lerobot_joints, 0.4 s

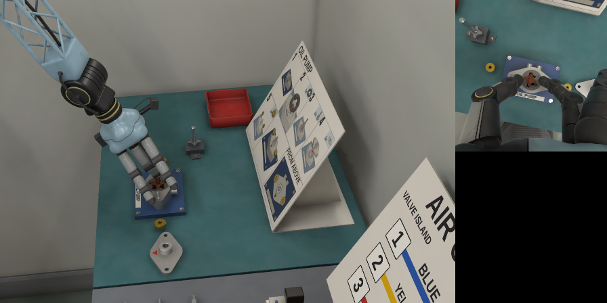R joints 1 26 1 127 31 -1 58, 696 -1 98, 46 0 -89, 1 -100 0, 29, tips 0 -28 176, 30 125 157, 0 25 178, -30 125 157. Torso joints 487. Camera 537 -1343 1091, 20 79 -58, 96 -27 -3
{"j1.pos": 1.4, "j2.pos": 26.4, "j3.pos": 1.4, "j4.pos": 126.8, "j5.pos": 31.0, "j6.pos": -0.9, "j7.pos": 58.1, "grip.pos": 19, "thumb_x.pos": 0.0, "thumb_y.pos": -27.6, "thumb_z.pos": 175.9, "index_x.pos": 30.3, "index_y.pos": 124.6, "index_z.pos": 157.1, "middle_x.pos": 0.0, "middle_y.pos": 25.0, "middle_z.pos": 178.3, "ring_x.pos": -30.3, "ring_y.pos": 124.6, "ring_z.pos": 157.1, "t1.pos": 486.8}

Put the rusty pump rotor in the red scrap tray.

{"j1.pos": 3.4, "j2.pos": 27.9, "j3.pos": 3.8, "j4.pos": 126.9, "j5.pos": 30.7, "j6.pos": -2.8, "j7.pos": 58.0, "grip.pos": 12, "thumb_x.pos": 0.0, "thumb_y.pos": -21.9, "thumb_z.pos": 174.8, "index_x.pos": 30.3, "index_y.pos": 124.6, "index_z.pos": 156.1, "middle_x.pos": 0.0, "middle_y.pos": 17.4, "middle_z.pos": 177.0, "ring_x.pos": -30.3, "ring_y.pos": 124.6, "ring_z.pos": 156.1, "t1.pos": 486.9}
